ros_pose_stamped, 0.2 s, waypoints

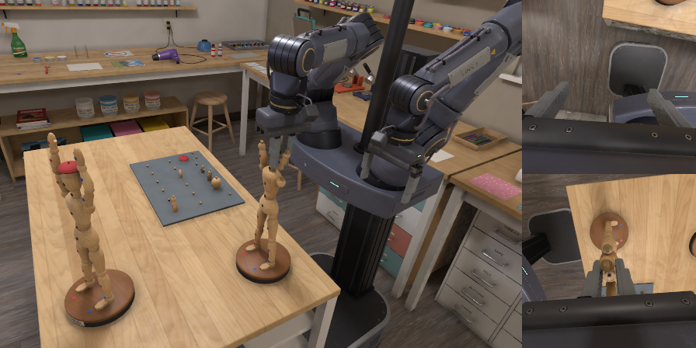R 470 131 332, 0 0 -100, 100 -8 0, 17. L 240 256 265, 0 0 -100, 0 -100 0, 110. Base. Camera 919 642 707, -53 -67 -52, -81 58 7
right_pose: {position: {x: 0.4700, y: 0.1307, z: 0.3321}, orientation: {x: 0.736, y: 0.677, z: -0.001, w: 0.000}}
right_gripper: {position: 0.0171}
left_pose: {position: {x: 0.2400, y: 0.2559, z: 0.2652}, orientation: {x: 1.000, y: 0.000, z: -0.001, w: 0.001}}
left_gripper: {position: 0.1100}
base: {forward: 0.0000, left: 0.0000, turn_left: 0.000}

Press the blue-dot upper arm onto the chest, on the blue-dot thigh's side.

right_pose: {position: {x: 0.4702, y: 0.1371, z: 0.3244}, orientation: {x: 0.736, y: 0.677, z: 0.010, w: -0.015}}
right_gripper: {position: 0.0000}
left_pose: {position: {x: 0.2400, y: 0.2560, z: 0.2652}, orientation: {x: 1.000, y: 0.000, z: 0.000, w: 0.000}}
base: {forward: 0.0001, left: 0.0005, turn_left: 0.000}
